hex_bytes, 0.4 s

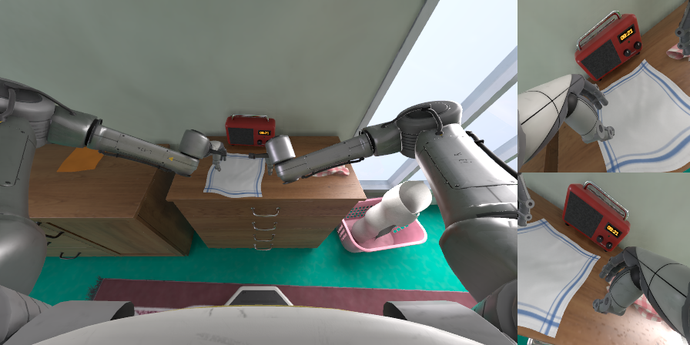R 48 566 496, -4 100 0, 9 1 100, 46, tips 13 19 134, 25 81 135, 7 82 135, -11 83 131. L -167 566 517, 4 100 -1, -9 -1 -100, 46, tips 14 -20 134, 24 -82 135, 6 -82 135, -12 -82 131. Base. Head 0 50. Camera 1529, 0 77 63, 100 0 0

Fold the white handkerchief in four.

AA296391B7FC7FD8408D08008008008008008008008008008008008005E96768EE80F8028358E8800800800800800800800800800800800800800800800800800
